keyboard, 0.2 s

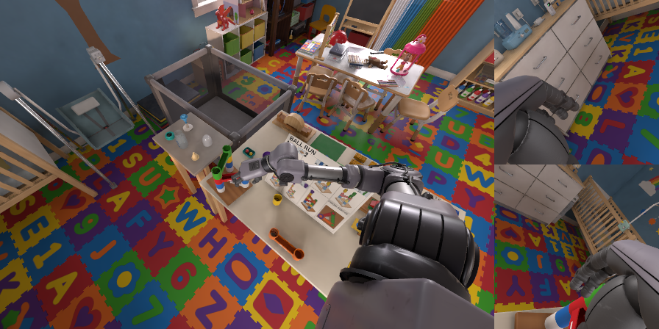R -5 691 353, -19 98 11, -97 -17 -16, 56, tips 15 11 125, 24 82 125, 5 82 126, -11 40 66, -27 38 59. L -321 762 -290, -7 100 5, 98 6 17, 96, tips 15 12 123, 26 -105 124, 5 -106 125, -16 -106 122, -40 -102 103. Base. Head -56 58. Camera 924, 0 84 54, 100 0 0

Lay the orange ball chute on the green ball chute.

R> d28 f17 s32 i1 q6 l1 x1
